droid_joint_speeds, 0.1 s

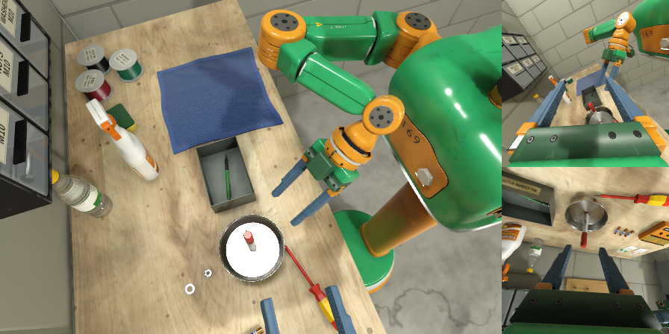R joints 100 17 -89 141 -122 100 -72, 346 -9 197, 67 15 -73, -23 97 -1, 54. L joints 72 55 -56 58 -22 97 -100, 390 153 318, -8 -99 -7, -93 10 -34, 80. Torso joints 881. Camera 422 153 734, -6 -43 -90, -95 29 -8

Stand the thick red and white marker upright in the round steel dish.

[0.01, -0.03, 0.02, -0.01, 0.03, 0.02, 0.01, 0.33, 0.00, 0.00, 0.00, 0.00, 0.00, 0.01, 0.00, 0.00, 0.000]
